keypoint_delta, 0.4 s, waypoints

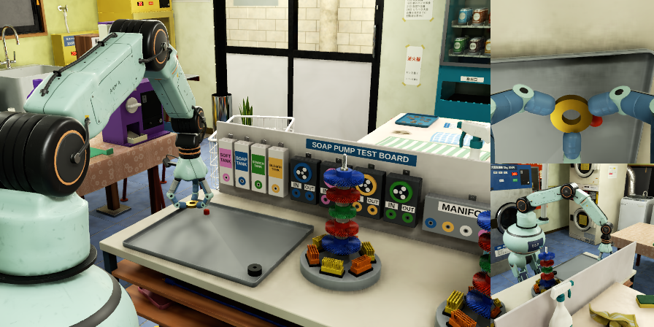R -160 576 1311, 0 100 -1, 91 0 42, 34, tips 0 -26 132, 21 12 131, -21 12 132. Base. Camera 1359, -1 33 95, 100 2 0

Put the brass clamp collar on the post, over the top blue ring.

R589402426510500514489500486t500502499i497498499m503498499 B500500500
